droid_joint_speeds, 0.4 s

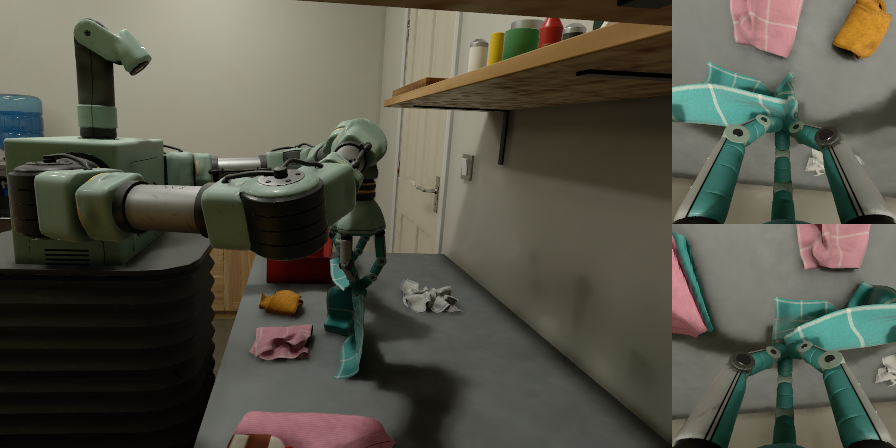R joints 92 29 -75 99 -136 131 151, 505 -124 182, 4 0 -100, 62 78 2, 1, tips 0 -5 147, 8 7 147, -8 6 146. L joints 92 18 -76 93 -137 130 156, 505 45 182, 3 -1 -100, -61 79 -3, 2, tips 0 7 147, 10 -4 146, -7 -6 147. Torso joints 307. Base. Camera 386 -898 443, 10 98 -20, 100 -9 4

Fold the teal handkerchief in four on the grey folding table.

[-0.12, -0.04, -0.02, -0.20, -0.11, -0.23, -0.06, 0.93, 0.000, 0.000, 0.000, 0.000, 0.000, 0.000, 0.000, 0.000, 0.000, -0.11, -0.03, -0.03, -0.20, -0.11, -0.23, -0.07, 0.92, 0.000, 0.000, 0.000, 0.000, 0.000, 0.000, 0.000, 0.000, 0.000, 0.000, 0.000, 0.000, 0.000]
